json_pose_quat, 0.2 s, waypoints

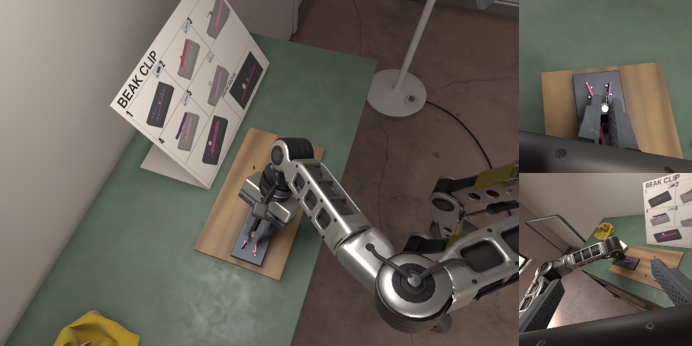R 361 66 418, 36 85 -39, 79 -50 -35, 110. L 494 454 57, 11 54 -83, 99 -12 5, 12. Camera 305 629 797, 31 -36 -88, -83 -55 -6
{"right": {"position": [0.361, 0.066, 0.418], "rotation": [0.389, -0.771, -0.314, -0.394], "gripper": 0.110}, "left": {"position": [0.494, 0.454, 0.057], "rotation": [0.173, -0.713, -0.640, -0.230], "gripper": 0.012}}

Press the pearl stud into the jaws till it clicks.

{"right": {"position": [0.362, 0.066, 0.418]}, "left": {"position": [0.494, 0.454, 0.051], "rotation": [0.173, -0.713, -0.640, -0.229], "gripper": 0.000}}
